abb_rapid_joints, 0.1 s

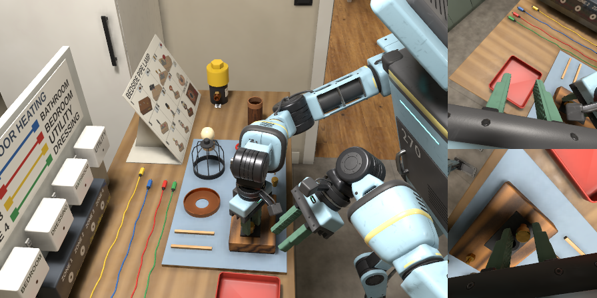R joints 89 2 -64 70 61 -105 109, 534 11 87, -1 -1 -100, 76 65 -1, 30. L joints 108 45 -79 129 -130 96 84, 506 178 239, 70 6 -71, 8 -100 0, 35. Torso joints 460. Base. Camera 680 700 927, -10 -76 -64, -99 16 -4
T_ROB_R: MoveAbsJ [88.9,1.6,-64.3,70.0,61.0,-105.2,109.0], vmax, fine, tool0;
T_ROB_R: g_MoveTo 30.4;
T_ROB_L: MoveAbsJ [108.5,44.7,-79.1,129.1,-129.6,95.5,83.8], vmax, fine, tool0;
T_ROB_L: g_MoveTo 35.0;
Set_torso [460.5];
Set_base [0.0,0.0,0.0];

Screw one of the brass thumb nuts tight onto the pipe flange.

T_ROB_R: MoveAbsJ [90.3,2.4,-66.7,69.9,63.7,-103.4,81.7], vmax, fine, tool0;
Set_base [0.0,0.1,0.0];
